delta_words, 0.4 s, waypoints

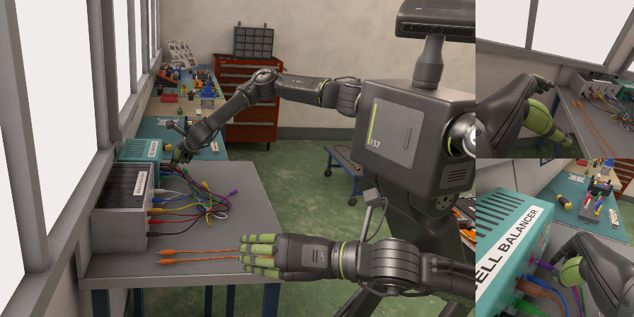R -210 559 1315, -45 89 -5, -12 0 99, 0, tips 9 37 124, 16 57 126, 7 44 69, -10 41 61, -22 40 55. L 91 411 620, -34 53 77, 94 23 26, 96, tips 15 12 123, 21 -106 124, 4 -106 125, -13 -107 122, -28 -104 102. Base. Camera 602, 2 36 93, 100 -6 0

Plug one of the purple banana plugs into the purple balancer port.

R right 8 down 6 away 3 tipaway 0 open 8t503493500i499508499m500499503r500500503l500500502 L left 1 tipaway 0 B500500500
